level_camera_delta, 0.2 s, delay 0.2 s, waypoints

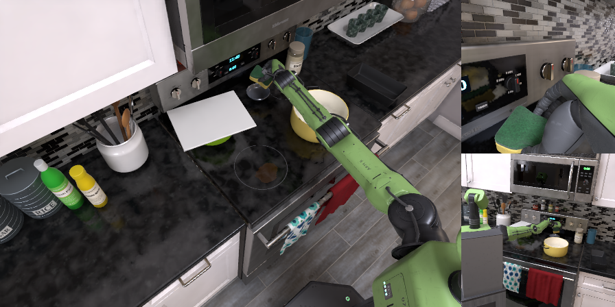R 137 861 1040, -48 76 44, 40 -26 88, 46, tips 16 14 125, 21 75 126, 4 75 126, -13 70 122. Camera 992, 0 81 58, 100 1 0

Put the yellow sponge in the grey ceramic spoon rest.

R500530500500501499486t499506499i500497500m500497499r500498500
